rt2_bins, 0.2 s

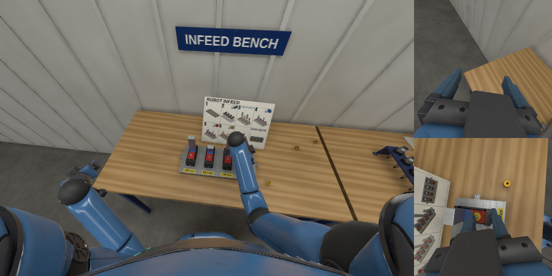R 503 -247 133, 6 -49 -87, -99 -11 0, 37. L 393 508 264, 58 55 -60, 71 -70 5, 94. Base. Camera 105 -1 851, 61 -2 -80, -3 -100 0

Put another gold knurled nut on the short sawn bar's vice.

0 102 107 115 130 128 147 114 128 128 128 128 128 128 0 128 128 128
